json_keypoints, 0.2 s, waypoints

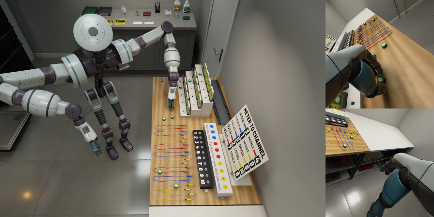R 578 -308 1097, 0 0 -100, 100 0 0, 119, tips 21 -14 152, 30 130 154, 6 130 155. L 421 435 879, 4 -2 -100, -81 58 -4, 34, tips 22 -31 153, 30 -84 155, 6 -85 155. Base. Camera 1394 -394 2194, -54 41 -73, 59 81 1
{"right": {"points": [578.1, -308.1, 1217.2, 508.7, -308.1, 1097.2, 647.7, -308.2, 1097.3], "thumb": [21.3, -13.6, 151.9], "index": [30.0, 129.6, 153.6], "middle": [5.7, 130.3, 154.5]}, "left": {"points": [415.7, 437.5, 998.8, 398.8, 451.0, 877.8, 442.3, 419.8, 880.1], "thumb": [21.9, -30.5, 153.1], "index": [30.1, -84.2, 154.9], "middle": [5.5, -85.0, 154.6]}, "base": [0.0, 0.0, 0.000]}

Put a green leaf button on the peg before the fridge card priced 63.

{"right": {"points": [578.5, -307.8, 1217.1, 509.0, -307.7, 1097.1, 648.0, -307.8, 1097.1]}, "left": {"points": [416.4, 438.1, 987.8, 402.7, 449.4, 866.9, 439.8, 422.9, 868.9], "thumb": [20.9, -34.5, 153.1], "index": [30.1, -78.2, 154.9], "middle": [5.5, -80.0, 154.6]}, "base": [0.1, 0.0, 0.000]}
